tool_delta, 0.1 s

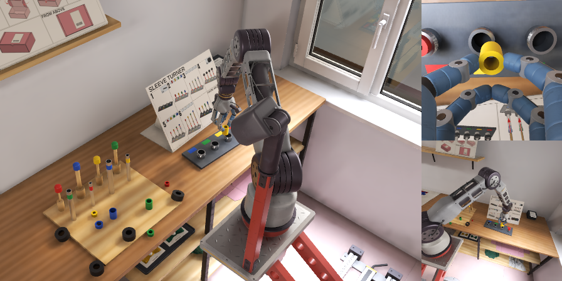R 134 1335 1652, 1 100 0, -70 0 -71, 20, tips 18 -18 146, 18 18 146, -18 5 142, -18 -6 142. Base. Camera 1425, 4 65 76, 100 -6 0

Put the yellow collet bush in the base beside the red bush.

R505490504500500500486t500516493i500477490m500490495r500510495 B500500500
